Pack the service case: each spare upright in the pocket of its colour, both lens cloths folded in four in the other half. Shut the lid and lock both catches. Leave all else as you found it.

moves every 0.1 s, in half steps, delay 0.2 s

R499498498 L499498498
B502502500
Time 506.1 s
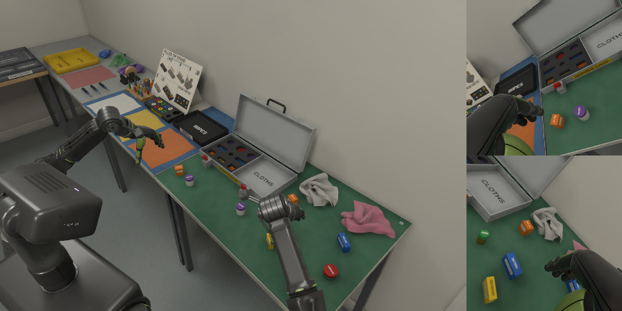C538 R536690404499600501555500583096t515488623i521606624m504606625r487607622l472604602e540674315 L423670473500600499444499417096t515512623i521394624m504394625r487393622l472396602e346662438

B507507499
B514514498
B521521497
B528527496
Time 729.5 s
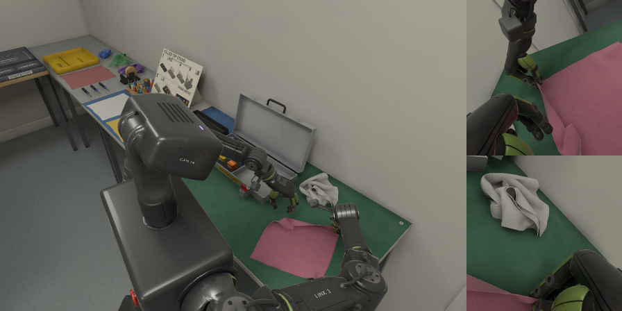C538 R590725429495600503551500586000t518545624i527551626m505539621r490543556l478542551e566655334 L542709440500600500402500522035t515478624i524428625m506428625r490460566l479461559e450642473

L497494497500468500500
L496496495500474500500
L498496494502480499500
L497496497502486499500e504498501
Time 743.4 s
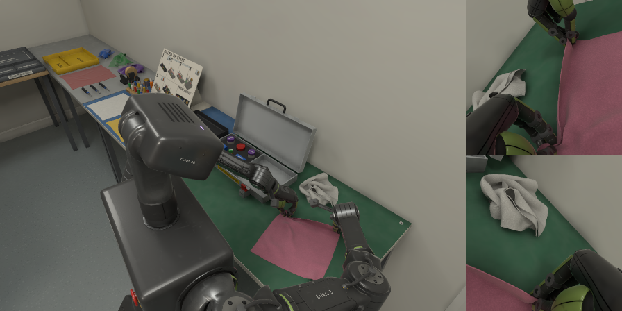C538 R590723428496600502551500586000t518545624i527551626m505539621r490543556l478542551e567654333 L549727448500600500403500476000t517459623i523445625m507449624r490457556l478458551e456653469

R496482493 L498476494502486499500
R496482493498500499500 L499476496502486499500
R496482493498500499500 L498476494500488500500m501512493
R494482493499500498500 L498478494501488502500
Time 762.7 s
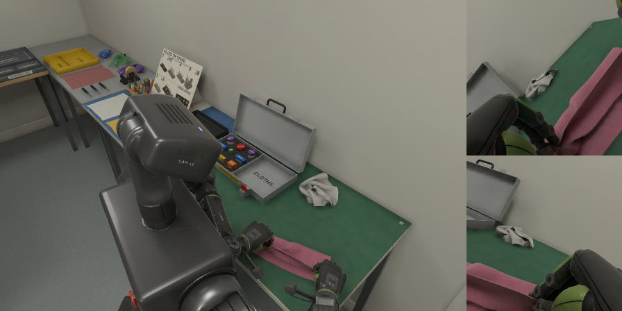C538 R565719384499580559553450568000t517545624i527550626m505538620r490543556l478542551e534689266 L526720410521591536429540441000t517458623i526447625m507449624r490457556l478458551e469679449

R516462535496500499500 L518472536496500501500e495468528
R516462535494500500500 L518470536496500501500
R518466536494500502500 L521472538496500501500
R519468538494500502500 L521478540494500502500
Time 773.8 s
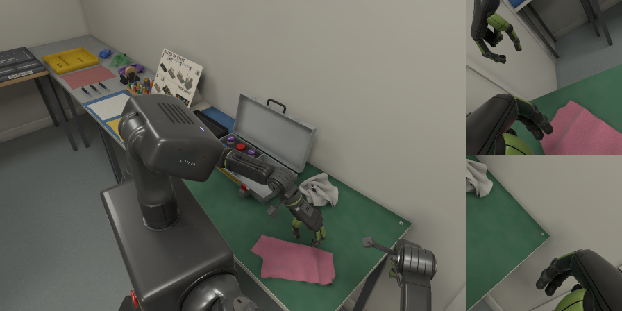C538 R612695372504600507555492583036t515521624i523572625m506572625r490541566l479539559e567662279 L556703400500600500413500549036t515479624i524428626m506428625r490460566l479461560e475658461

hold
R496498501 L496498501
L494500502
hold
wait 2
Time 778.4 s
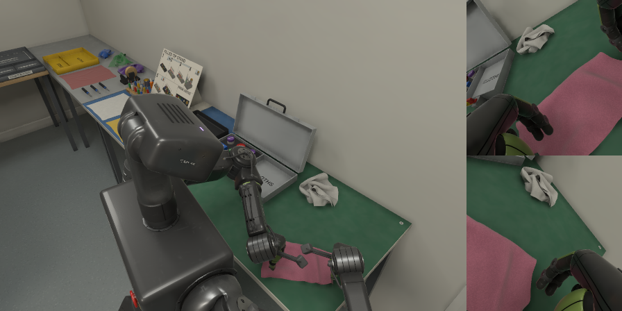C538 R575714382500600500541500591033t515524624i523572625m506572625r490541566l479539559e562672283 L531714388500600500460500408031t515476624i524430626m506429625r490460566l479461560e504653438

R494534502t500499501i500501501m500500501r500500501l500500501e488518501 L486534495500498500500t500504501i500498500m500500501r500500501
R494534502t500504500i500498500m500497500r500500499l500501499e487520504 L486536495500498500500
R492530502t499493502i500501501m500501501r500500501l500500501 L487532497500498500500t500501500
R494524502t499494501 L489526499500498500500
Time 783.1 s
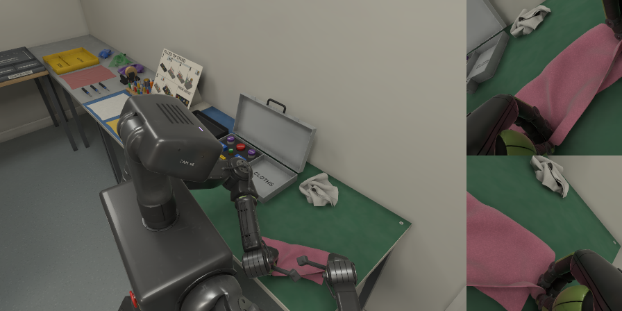C538 R574727382500600501540499592000t516553621i524562625m506555623r491540561l480539555e559677284 L526728387499600500463499407000t516451623i523439624m506443624r490460563l479461557e501663435

Rl500501498 Lr500500497l500500498
R497504497 Ll500499498
Rr500501499l500501499 Lr500499498l500499498
Rl500501499
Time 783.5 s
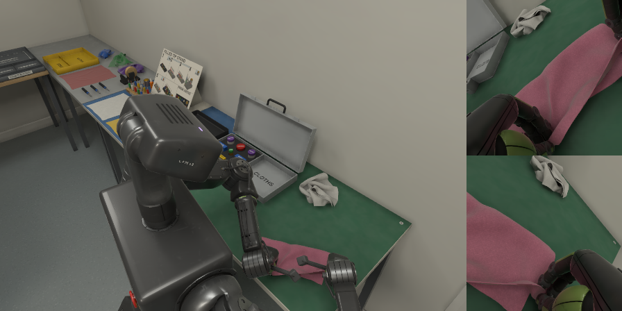C538 R574727383500600501540499592000t516553621i524562625m505554623r490541557l479540552e559677284 L526728387499600500463500407000t516451623i523439624m506443624r490460559l479460553e501663435

Rr500501499 L498502501l500499499
Rr500501499l500501499 Lr499499499l500499499
Rr500501499
Rr500501499 Lr500499499
R497506497 Lr500498499
hold
hold
R497504497
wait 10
R498500501 L500492506
R499492504 L501482512
R501484510498502501500 L503470518i499510497
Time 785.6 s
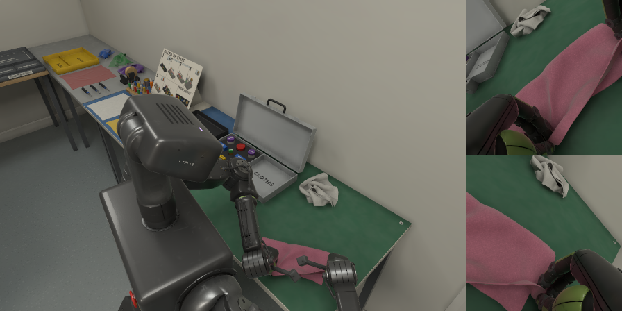C538 R574727383500600501540499592000t516553621i524562625m505553623r490543556l478541551e559677284 L526728387499600500463500407000t516451623i523439624m506443624r490457556l478458551e501663435

R500476515498502501500 L503460524m500506497
R499472519500504500500 L502456531499504498500
R500472521501506502500 L503460534499508498500i498512496m500506497e493456535
R501474520501508502500 L502462537500510500500e496444537
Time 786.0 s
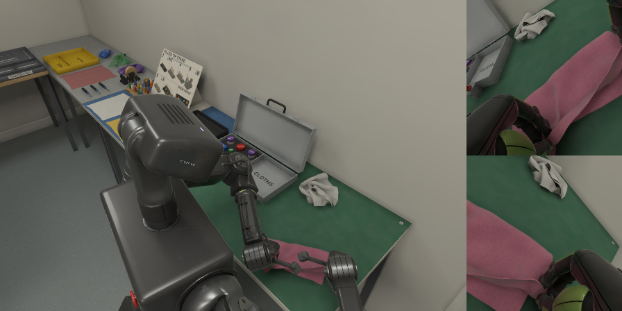C538 R575725384500600499541501591000t516553621i524562625m505553623r490543556l478541551e560676286 L527722390499600500463500407000t516448621i523438624m506448621r490457556l478458551e500659439

R501476520501508502500 L502460539502510499500e494438537
R502476522501508502500 L502462539500508500500e487442537
R503474524502508499500 L505462540500508500500e479452537
R500476523502508499500 L503464541500510500500
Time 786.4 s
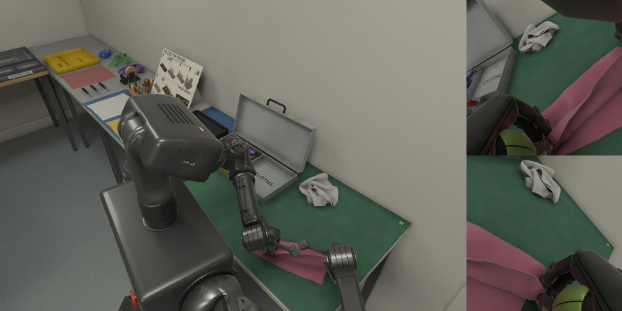C538 R575720388498600500545501589000t516553621i524562625m505553623r490543556l478541551e561676290 L528714398500600500457500410000t516448621i524438624m506449621r490457556l478458551e498649447

R502476522501510502500 L503462541500510500500
R502476522501508502500 L502462539500510500500
R502476522501508502500 L504462538500510500500
R502478522502508501500 L505470540500510500500
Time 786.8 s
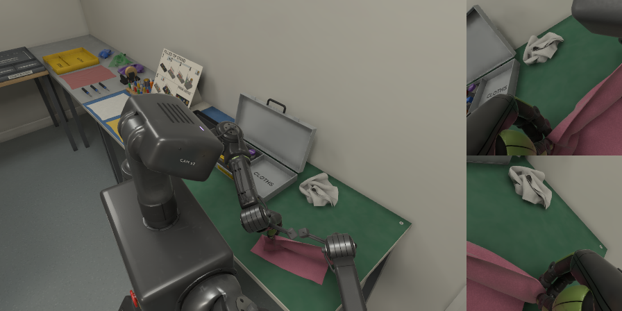C538 R576715394497600501551501586000t516553621i524562625m505553623r490543556l478541551e562675296 L529706407500600500451500413000t516448621i524438624m506449621r490457556l478458551e493639455

R504480522502508501500 L505478540502510499500
R504486522502508501500 L507492542502510499500
R506488523504510499500 L512508542503510497500e467488522
R508492523504510499500 L514518544503508497500
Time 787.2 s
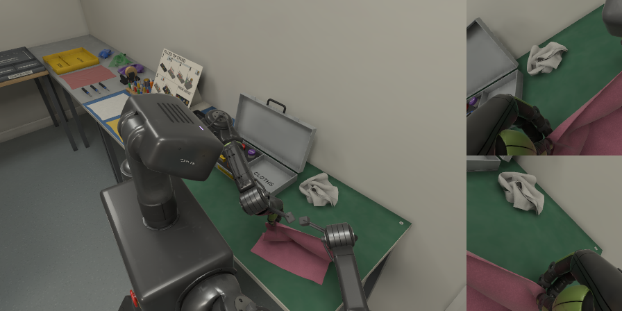C538 R577710399495600502556501583000t516553621i524562625m505553623r490543556l478541551e563674301 L531700416500600500445500417000t516448621i524438624m506449621r490457556l478458551e485633462

R508494523504510501500 L514520544504510499500e466512518
R508496523506510500500 L512522544504510499500e464514518
R508498523506510498500 L512522542503510497500
R507498519504508499500 L512520536503508497500
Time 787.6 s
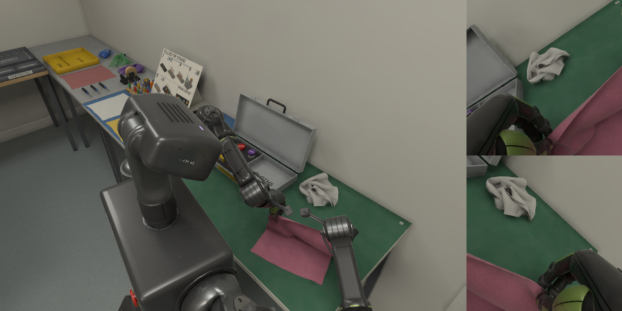C538 R578709404495600505561499579000t516553621i524562625m505553622r490543556l478541551e562675306 L534704425500600502439502421000t516448621i524438624m506449621r490457556l478458551e478632466

R507498517504508499500 L510516530501506498500
R506498513504506499500 L506512523501506498500
R504498507502504499500 L504508515502504499500
R502498501502502499500 L502502508
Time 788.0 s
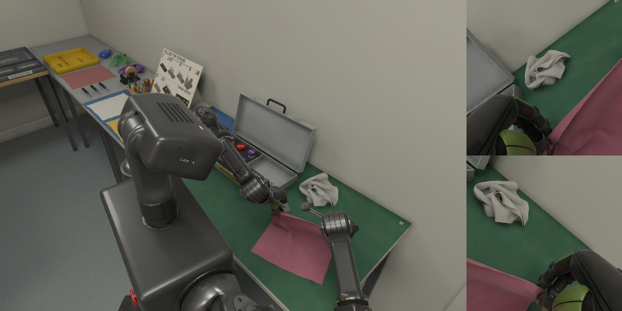C538 R580709409496600508566497575000t517553621i524562625m505553622r490543556l478541551e562675310 L537708434502600504434504425000t516448621i524438624m506449621r490457556l478458551e472634468

hold
L498498499
hold
hold
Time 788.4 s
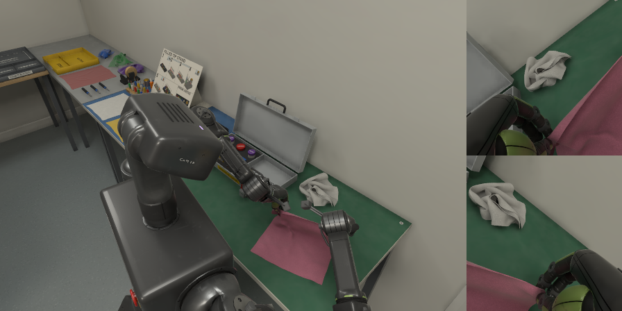C538 R581709410496599510568495573000t517553621i524562625m505553622r490543556l478541551e561675311 L538710436502600504432505426000t516448621i524438624m506449621r490457556l478458551e471634469

hold
L499498498
R501498496 L501496496
hold
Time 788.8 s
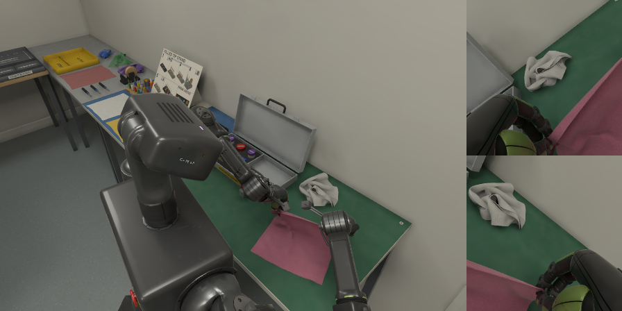C538 R581709410496599510568495573000t517553621i524562625m505553622r490543556l478541551e561675311 L538710436502600504432505426000t516448621i524438624m506449621r490457556l478458551e471634469

hold
hold
hold
R496496493502500501500 L493498491501500498500
R492494486507500502500 L489496484505500496500
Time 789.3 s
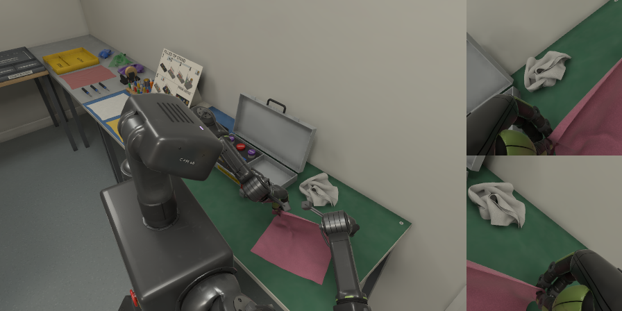C538 R581709410496599510568495573000t517553621i524562625m505553622r490543556l478541551e561675311 L538709436502600504432505426000t516448621i524438624m506449621r490457556l478458551e471634469

R488494478511500501500 L483496476507500496500
R485494475513500503500e490518465 L481496470507500496500
R484494473515500502500e487518460 L478500467509500495500e522508490
R484496473515500502500e488514456 L479504469509500495500e525512487
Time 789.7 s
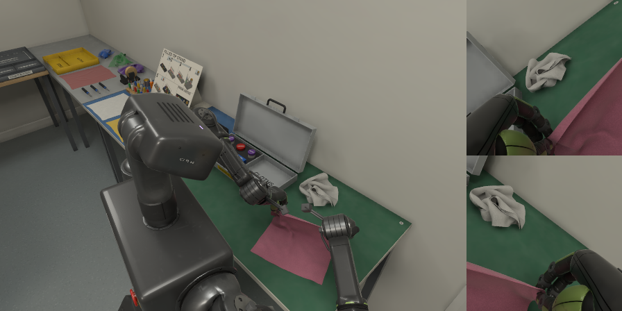C538 R580708408495599514568493573000t517553621i524562625m505553622r490543556l478541551e561676307 L536709433504600507433508427000t516448621i524438624m506449621r490457556l478458551e472635468

R484504471513498503500e486514456 L481510470509500495500e525518485
R484516471513498501500e483516455 L482520472507500496500e522526483
R483524469513498501500e481516453 L482524472507500496500
R481528470511498501500 L482524474507500496500
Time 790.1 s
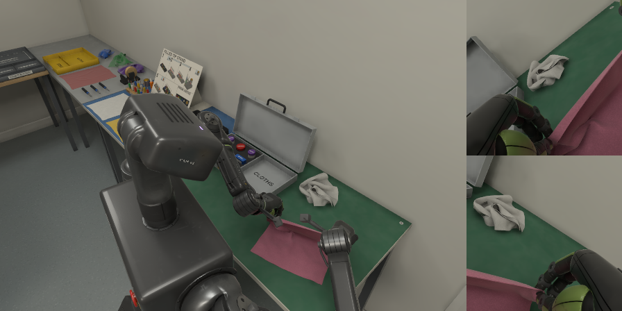C538 R576708403494597524568486573000t517553621i524562625m505553622r490543556l478541551e558680297 L532710427508599514433515427000t516448621i524438624m506449621r490457556l478458551e477638465

R481528470511500501500 L482524474507500496500
R482528472513500501500 L482524474505500496500
R485524475510498499500 L485522477505500496500
R488520478508498500500 L489520482506500498500
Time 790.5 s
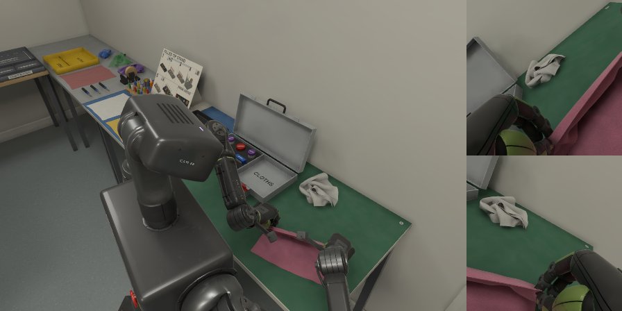C538 R573714397493595532567481572000t517553621i524562625m505553622r490543556l478541551e554684287 L529716422511598519433521428000t516448621i524438624m506449621r490457556l478458551e482645461

R489516482506500500500 L490514486504500499500
R490512488504500501500 L493508490
L495504495501500498500
R498500499502500499500
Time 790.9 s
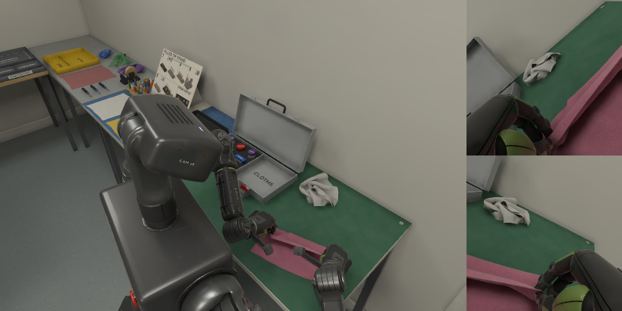C538 R570719392493592538566476571000t517553621i524562625m505553622r490543556l478541551e549685280 L527720418512597522434525429000t516448621i524438624m506449621r490457556l478458551e485651458

L498498499500500500500
hold
hold
L498498501
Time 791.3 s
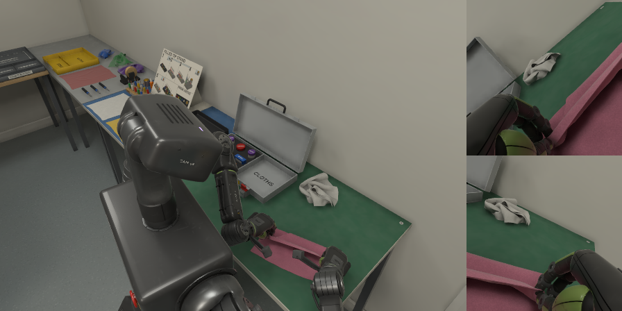C538 R570720392493592539566475570000t517553621i524562625m505553622r490543556l478541551e548686279 L526721417513597522434525429000t516448621i524438624m506449621r490457556l478458551e485652457

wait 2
L499498502
R498496501
hold
R498498501
hold
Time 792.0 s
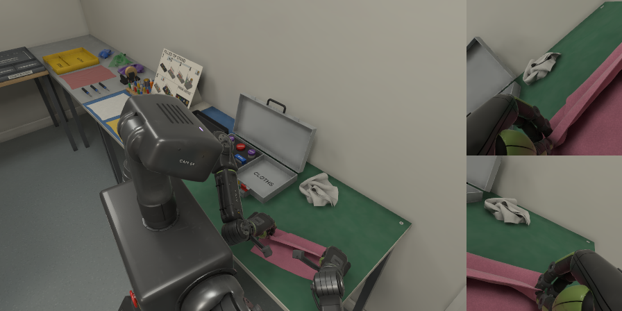C538 R570720392493592539566475570000t517553621i524562625m505553622r490543556l478541551e548686279 L526721417513597522434525429000t516448621i524438624m506449621r490457556l478458551e485652457

R497498497 L495498497
R493496491 L492498494e507496496
R492494486 L490496488e509500493
R491496482 L489494484e508506492
R488498480 L486498481
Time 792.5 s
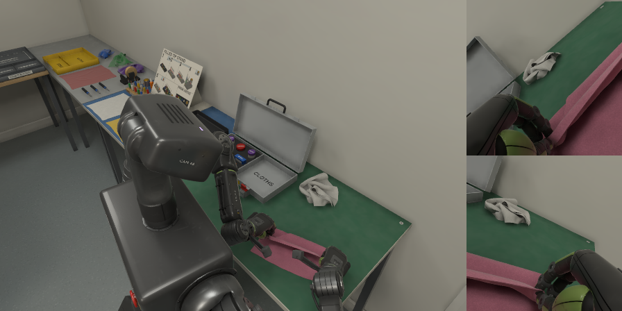C538 R569720391493592539566475571000t517553621i524562625m505553622r490543556l478541551e548685278 L526721417513597522434525429000t516448621i524438624m506449621r490457556l478458551e486652457

R488502480 L486504479
R489506482 L486508481
R489508484 L489508484
R492508488 L491508490
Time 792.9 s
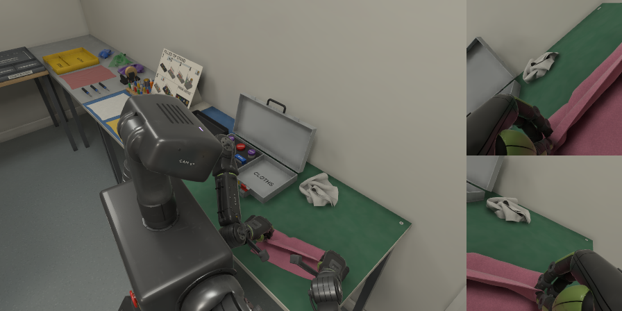C538 R567720387493592539566475571000t517553621i524562625m505553622r490543556l478541551e547685274 L524721413513597522434525429000t516448621i524438624m506449621r490457556l478458551e487654455

R495506491 L493506491
R496502495 L495502495
R497500497
hold
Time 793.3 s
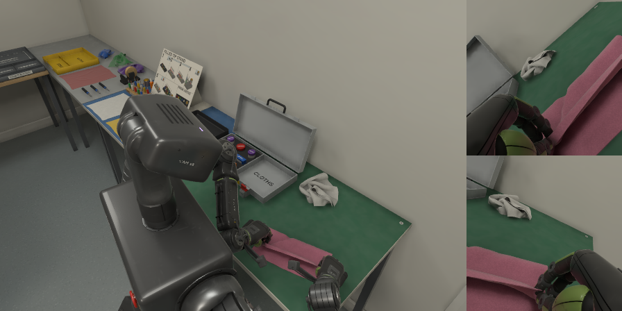C538 R566722384493592539566475570000t517553621i524562625m505553622r490543556l478541551e545685272 L522722410513597522434525429000t516448621i524438624m506449621r490457556l478458551e488657453

hold
hold
R498500499 L498502499
R495504495 L496506495
R493508491501498502500 L493510491
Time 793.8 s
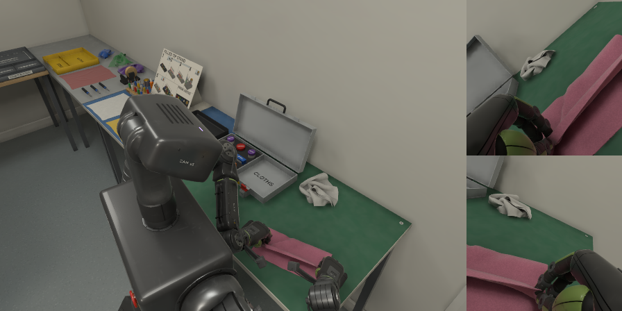C538 R566722384493592539566475570000t517553621i524562625m505553622r490543556l478541551e545685271 L522723410513597522434525429000t516448621i524438624m506449621r490457556l478458551e488657452

R493510491 L492510492
R496508493 L494508493
R496506495 L497504497
hold
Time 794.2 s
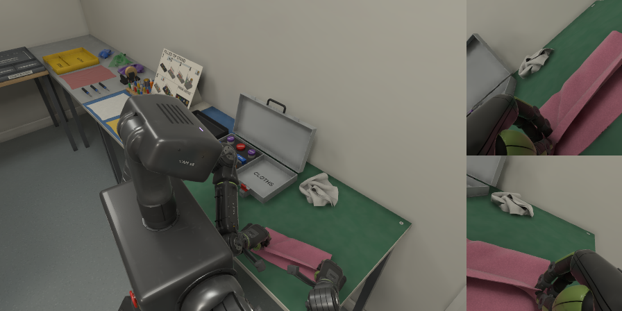C538 R565724383492592539566475571000t517553621i524562625m505553622r490543556l478541551e544685270 L521725408513597522434525429000t516448621i524438624m506449621r490457556l478458551e488659451

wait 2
Rt502515492i498489496m500495497r500500501l500500501 L496498499t502484491i498510497m499503499r500500501
R498496499t500496500i499498499m501506501r500498503l501498502 L496498499501500502500t500503499i499501499m500492502r500501502l501502502
R498496499502500499500t499476503i499508500m501517502r500498506l501498505 Lt499522503i500492501m500486503r500501505l501502506
R498496499t499470504i500511501m501519503r500498508l501498507 L498496499t499527504i500489501m501481504r500502505l500501505
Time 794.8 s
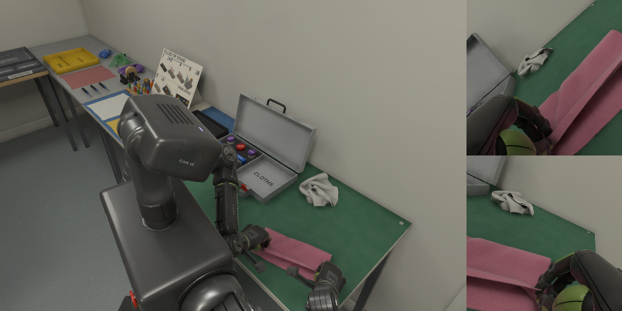C538 R565725382492592539566475571000t517553621i524562625m505553622r490543556l478541551e544685269 L521725408513597522434525429000t516448621i524438624m506449621r490457556l478458551e489660451

R498496499t498470503i500511501m501516502 Lt498530503i500489501m501483503l500501503
R496494499t499484501m500507501r500500504l500500503 L497496497t499516500i500495500r500500502l500500502
Rt499494500i500501500m500502500 Lt500507500r500500502
R498496499l500500501 L498496499r500500502l500500502
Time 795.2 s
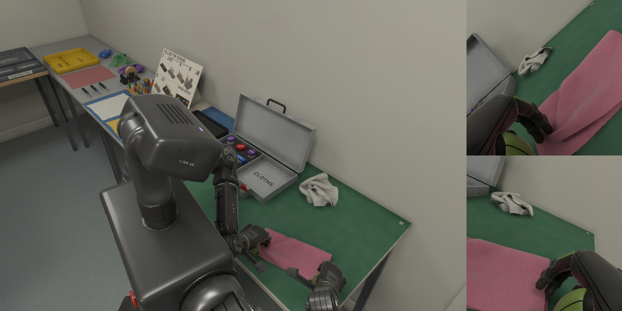C538 R565724382492591540566475571033t516525624i524573626m506573625r490540564l479539558e544685269 L521725408512597523434525429030t515474625i524427625m506430625r490459562l478461556e489660451

R498496499 Lr500500502
Lr500500502
L498498499l501500501
Lr500501501
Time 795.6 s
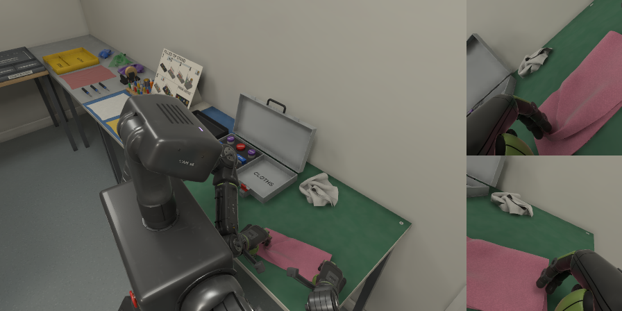C538 R564724382492591540566475571041t515519624i524574625m506575625r490540566l479539559e544684268 L520725408512597523434525429040t515481625i524425625m507426625r490459564l478461559e489660450

Lr500501501
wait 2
R497496497501500502500 L495498497e506494498
R495494495499498504500 L492496494498502501500
R493490491497496505500 L489496491496502501500
R495488489497496505500 L487496489
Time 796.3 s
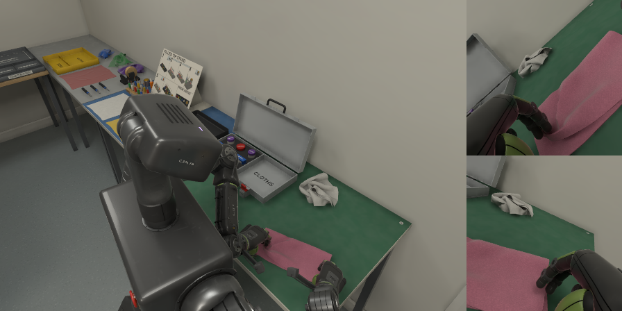C538 R564724381491591540566475571041t515519624i524574625m506575625r490540566l479539559e544684268 L520725407512597522433525430040t515481625i524425625m507426625r490460566l479461560e489660450

R499484490497496505500 L487496489497500503500
R502482491 L486496487495502504500
R507478494 L486494487
R507476496 L486494487496502501500
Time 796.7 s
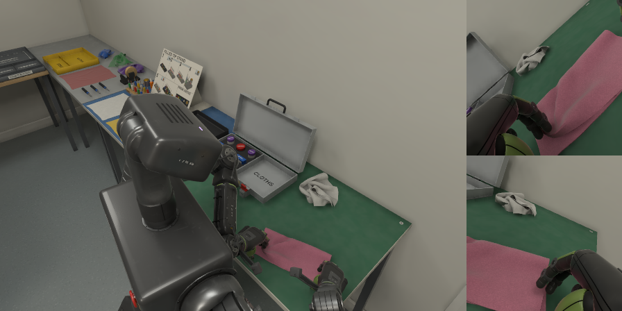C538 R564721379487591538565479573041t515519624i524574625m506575625r490540566l479539559e547681267 L518724404510598520432521429040t515481625i524425625m507426625r490460566l479461560e489660450

R507476496 L486496487496502501500
R510480497 L489496489497502503500
R508484498 L492496492
R504490499 L493498496498500501500
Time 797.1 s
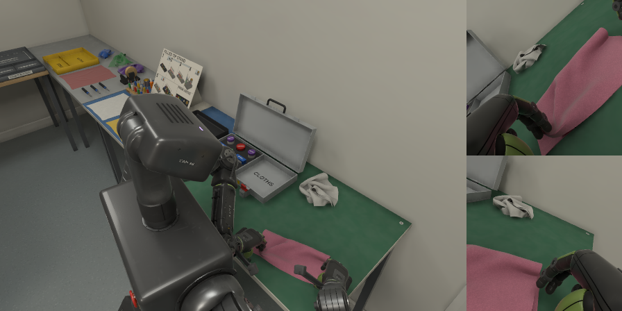C538 R566717378486592538565479573041t515519624i524574625m506575625r490540566l479539559e549678265 L515723402510598517431519430040t515481625i524425625m507426625r490460566l479461560e489661449

R500492500 L495498497498500501500e504496501
hold
hold
R498498501 L498498501
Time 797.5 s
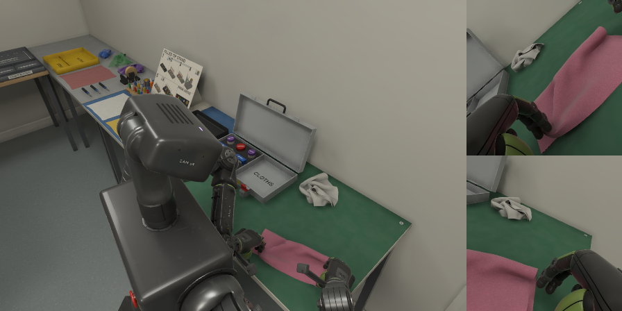C538 R567715378486592538565479573041t515519624i524574625m506575625r490540566l479539559e550676265 L514723401509598515431517430040t515481625i524425625m507426625r490460566l479461560e489661449

hold
Li497507500m497492500
Li498506501m498488502
Li499506501m498488502
Li500508500m500489500
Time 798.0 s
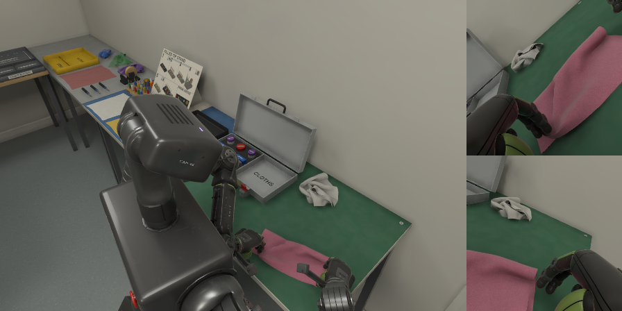C538 R567715378486592538565479573041t515519624i524574625m506575625r490540566l479539559e550676265 L514723401508598515431517430041t515481625i522429626m505421626r490460566l479461560e490661449

Lm500491499
Lm500491498
hold
hold
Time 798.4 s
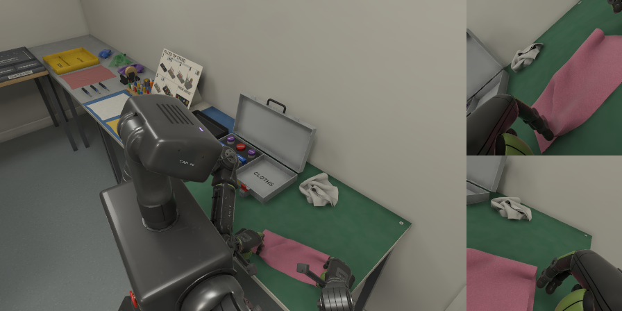C538 R567715378486592538565479573041t515519624i524574625m506575625r490540566l479539559e550676265 L514723401508598515431517430043t515481625i521437626m504408626r490460566l479461560e490661449

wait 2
L498496501
L498490501498502501500
L499486502
L499484502496502501500
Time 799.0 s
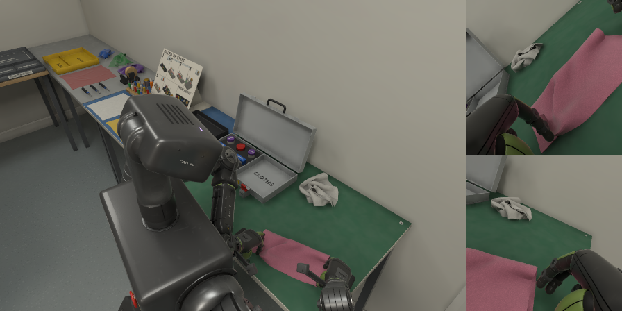C538 R567715378486591538565479573041t515519624i524574625m506575625r490540566l479539559e550676265 L514723401508598515431517430046t515481625i521438626m504403625r490460566l479461560e490661449

L499482502
L499480502497500503500
L499482504497500503500
L501486502496502501500
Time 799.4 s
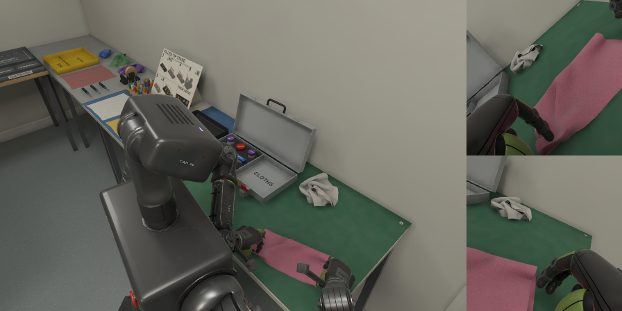C538 R567715378486591538565479573041t515519624i524574625m506575625r490540566l479539559e550676265 L514720401508599513429515431046t515481625i521438626m504403625r490460566l479461560e489659451

L498490501
L498492501
hold
hold
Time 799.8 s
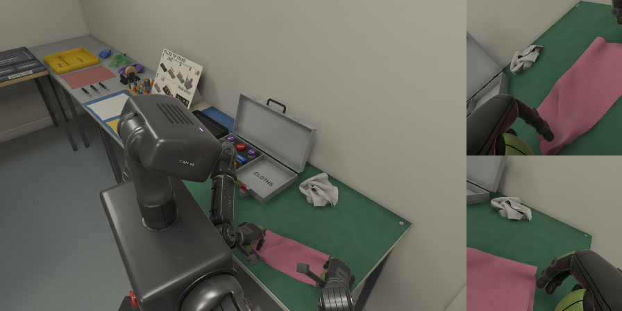C538 R567715378486591538565479573041t515519624i524574625m506575625r490540566l479539559e550676265 L515717401507599511429512431046t515481625i521438626m504403625r490460566l479461560e488657453

L498498501
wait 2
R504494499 L503492503499506502500t500498500i502490500m502512500
R512488497 L506484507497512503500e495464520
R517482495 L511474511495518505500m501512500
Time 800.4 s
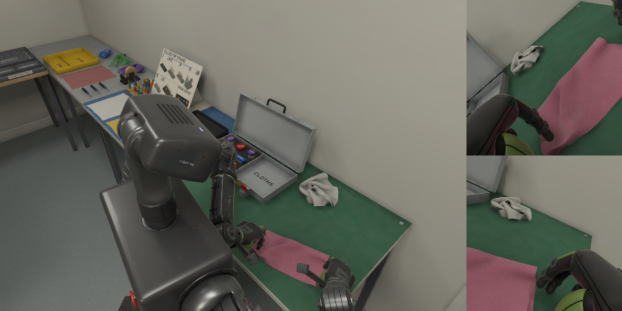C538 R567715378486592538565479573041t515519624i524574625m506575625r490540566l479539559e550676265 L515716401507599511429512431046t515481625i521438626m504403625r490460566l479461560e488656453

R521480492 L516470512493524506500m500512500
R525478491 L520472511493528506500m500512500
R527476493 L522476506495530505500t500497500i500501500m500499500
R527478493 L531484500497530503500t500491498i500504499m500499499r500500498l500500498
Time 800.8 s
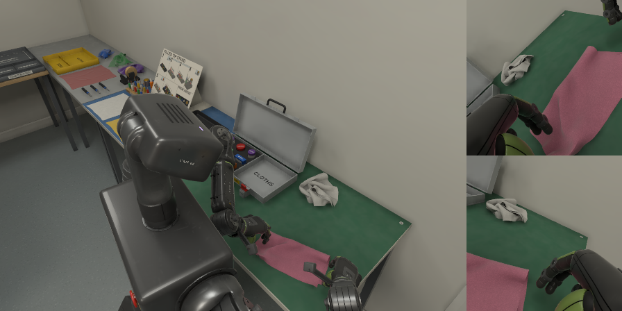C538 R571712377486592538565479573041t515519624i524574625m506575625r490540566l479539559e552673264 L518712404504600506419506442040t515479625i523428626m506421625r490460566l479461560e485647459

R527480493498498499500 L538492496498530501500t499500500i500499500m500504500r499500500l499500500
R528482494495498497500 L542496493498530501500t500503500r500500501l500500501e498468507
R529484494490498494500 L542496493500530500500r500500501e503468503
R528484494490498492500 L542498493500530500500
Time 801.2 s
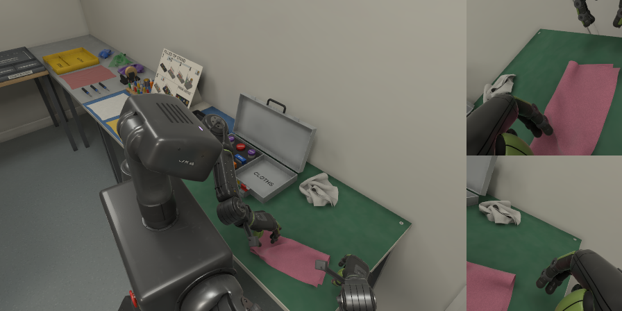C538 R578708375487592537564480574041t515519624i524574625m506575625r490540566l479539559e555669263 L525709403502600504408503462034t515475624i523429625m506425625r490460565l478461559e481639463

R528484496490498492500 L540498493498530501500
R528484496490498492500 L540498493498530501500
R528484496490496492500 L540498493498530501500
R530486496490496492500 L540498493498530501500
